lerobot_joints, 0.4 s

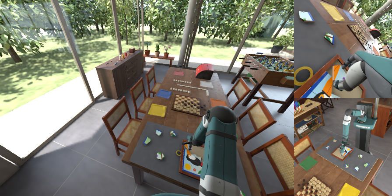R joints 15 56 112 -17 -10, 545 -120 832, -14 -7 -99, 98 -12 -13, 28, tips 15 17 124, 15 75 125, 6 45 62. Torso joints 749. Base. Camera 26 182 1715, 79 9 -61, 11 -99 0
{"j1.pos": 14.9, "j2.pos": 55.9, "j3.pos": 111.5, "j4.pos": -17.0, "j5.pos": -9.9, "grip.pos": 30, "thumb_x.pos": 15.2, "thumb_y.pos": 16.7, "thumb_z.pos": 124.2, "index_x.pos": 15.2, "index_y.pos": 75.3, "index_z.pos": 125.4, "middle_x.pos": 6.4, "middle_y.pos": 44.8, "middle_z.pos": 62.2, "t1.pos": 749.4, "forward.pos": 0.0, "left.pos": 0.0, "turn_left.pos": 0.0}

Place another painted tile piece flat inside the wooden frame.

{"j1.pos": 19.2, "j2.pos": 57.6, "j3.pos": 111.8, "j4.pos": -17.9, "j5.pos": -10.1, "grip.pos": 13, "thumb_x.pos": 15.9, "thumb_y.pos": 27.8, "thumb_z.pos": 122.6, "index_x.pos": 16.4, "index_y.pos": 63.9, "index_z.pos": 123.5, "middle_x.pos": 6.4, "middle_y.pos": 44.9, "middle_z.pos": 62.1, "t1.pos": 749.5, "forward.pos": 0.1, "left.pos": 0.0, "turn_left.pos": 0.0}
